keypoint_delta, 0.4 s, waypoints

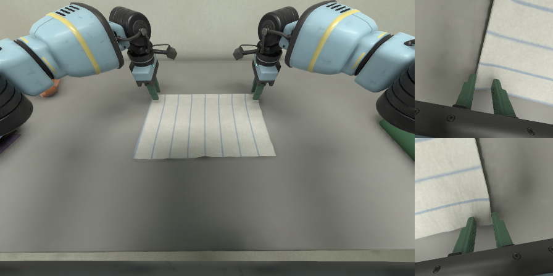R 173 337 474, 0 99 10, 0 -10 99, 28. L -184 336 472, 1 99 11, 1 11 -99, 27. Base. Head 0 52. Camera 371, 0 78 62, 100 0 0

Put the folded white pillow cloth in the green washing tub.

R496459505488500495503501502 L505459498507499491491500504 B500500500
